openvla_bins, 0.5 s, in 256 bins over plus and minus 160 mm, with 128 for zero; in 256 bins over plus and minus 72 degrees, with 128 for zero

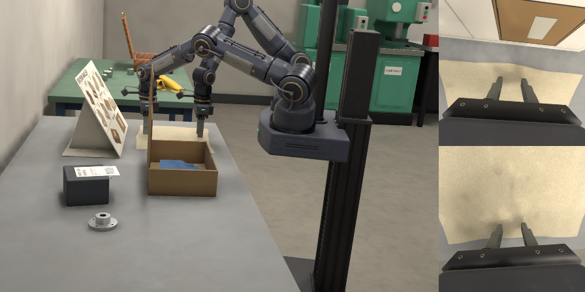R -77 -52 2136, -8 95 29, -11 -30 95, 40. L -285 -64 2119, -8 96 28, -11 -29 95, 40. Base. Camera 1392, 8 -96 -28

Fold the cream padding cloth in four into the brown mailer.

128 133 129 128 128 128 92 128 133 129 128 128 128 92 128 128 128
